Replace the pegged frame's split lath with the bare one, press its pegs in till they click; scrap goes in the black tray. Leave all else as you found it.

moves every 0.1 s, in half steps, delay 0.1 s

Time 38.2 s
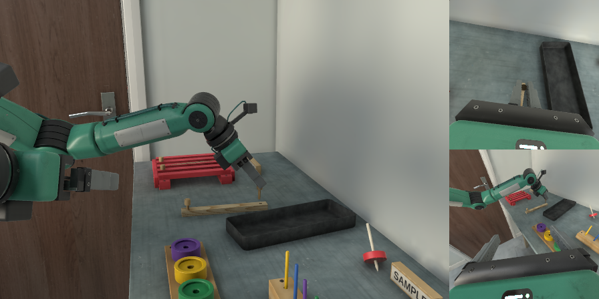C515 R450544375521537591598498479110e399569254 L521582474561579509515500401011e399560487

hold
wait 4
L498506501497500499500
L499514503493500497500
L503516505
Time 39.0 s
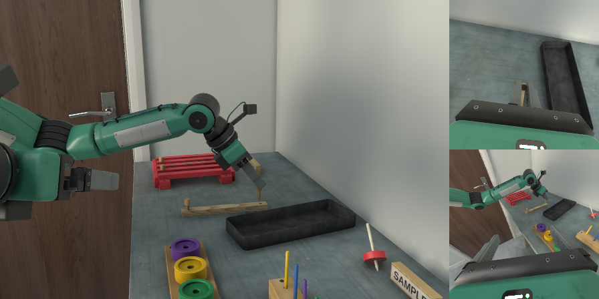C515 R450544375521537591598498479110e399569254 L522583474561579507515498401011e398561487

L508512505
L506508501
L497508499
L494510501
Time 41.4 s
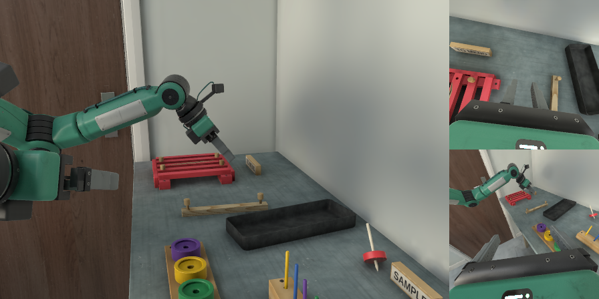C515 R450544375521537591598498479110e399569254 L499573508562578509516499401030e378560508

L434498594503496501500
L433498592e436486545
L433498589501498502500e435482543
L434506591
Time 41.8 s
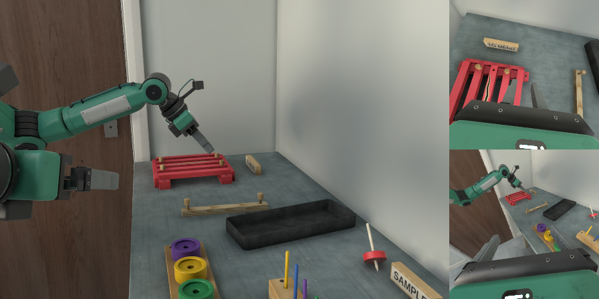C515 R450544375521537591598498479110e399569254 L487573526561578512518500402030e364557518

L438516586502498499500
L450538567
L464556544
L482560521
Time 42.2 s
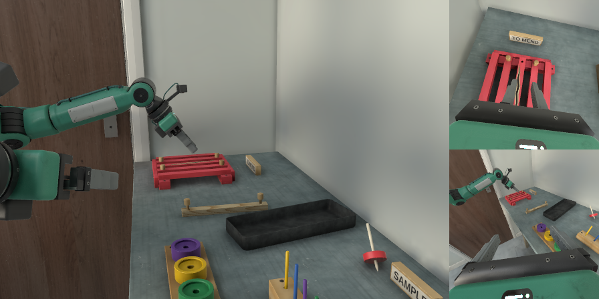C515 R450544375521537591598498479110e399569254 L476583541561578512519501402030e352557522

L494550506
L499532498
L498518497
hold
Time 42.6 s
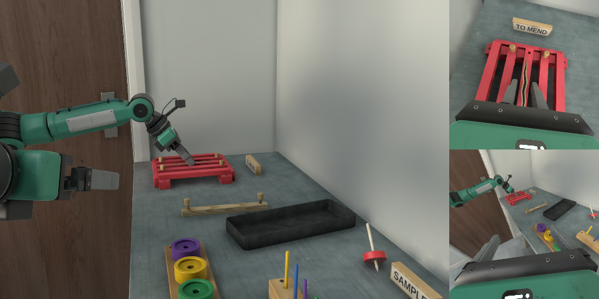C515 R450544375521537591598498479110e399569254 L476589541561578513519501402030e351560521

hold
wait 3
L501498497
hold
hold
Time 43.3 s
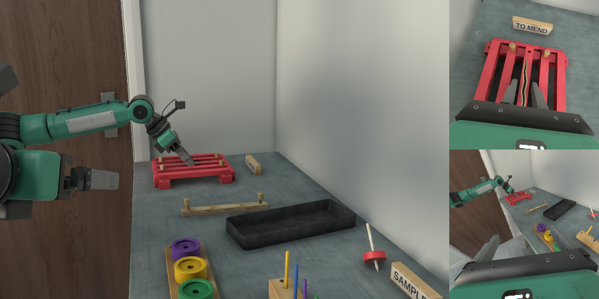C515 R450544375521537591598498479110e399569254 L476589541561578513519501402030e351560521

hold
L499496498500500500469
hold
hold
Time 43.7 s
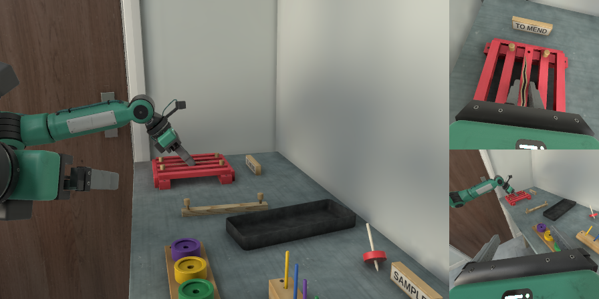C515 R450544375521537591598498479110e399569254 L476589541561578513519501402019e351560521

hold
L497492499
L497482499
L499460498
L501434497
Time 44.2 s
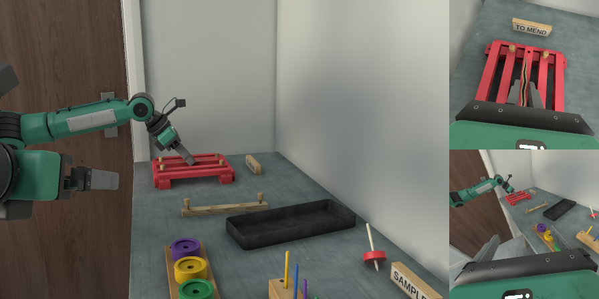C515 R450544375521537591598498479110e399569254 L476584541561578513519501402019e351558522

L506416487
L517406471
L530420446
L544446423500498500500
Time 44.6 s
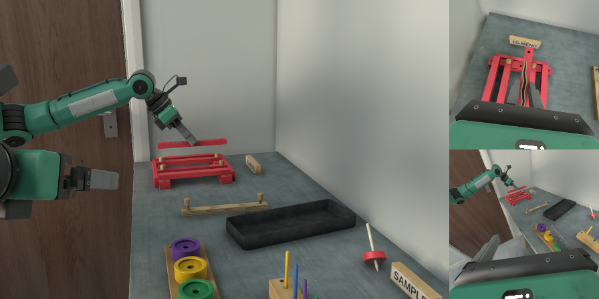C515 R450544375521537591598498479110e399569254 L480568535561578513519501402019e358554523

L554474409500496500500
L558488405500496500500
L557496403500496500500
L555498404500496500500
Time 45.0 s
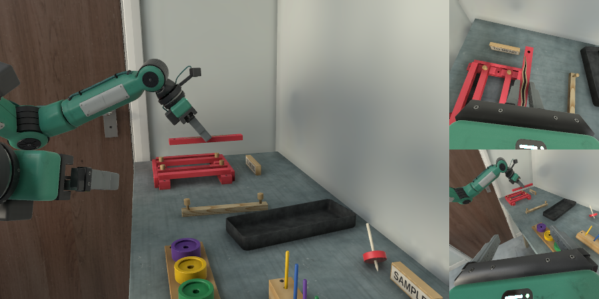C515 R450544375521537591598498479110e399569254 L492565515560578514522501402019e372556515

L555498404500496500500
L555498404500494500500
L555498404500494500500
L555498404500496500500e568494443
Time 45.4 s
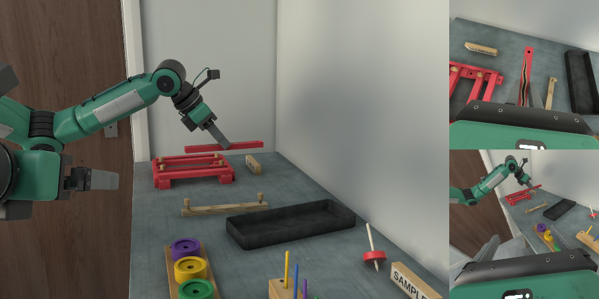C515 R450544375521537591598498479110e399569254 L504565494559579517526501403019e387557503

L556496406499496498500e567488441
L555498407499494498500
L554498405
L555498404500496500500
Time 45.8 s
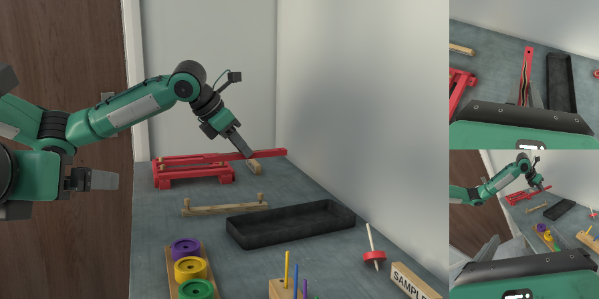C515 R450544375521537591598498479110e399569254 L518565471559579518529500404019e401555489

L555502407500496500500
L554510405500496500500
L547532416
L537558434
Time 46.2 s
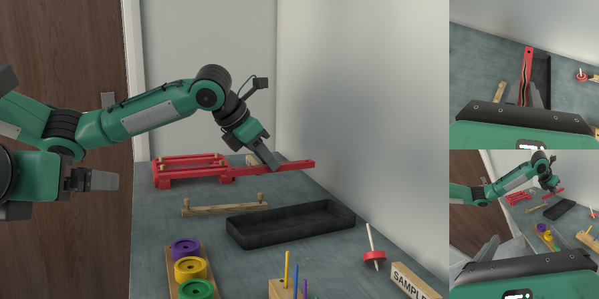C515 R450544375521537591598498479110e399569254 L528568454558579520532501405019e412551473

L523570457499500498500
L509564480
L500546496e497510492
L497526502
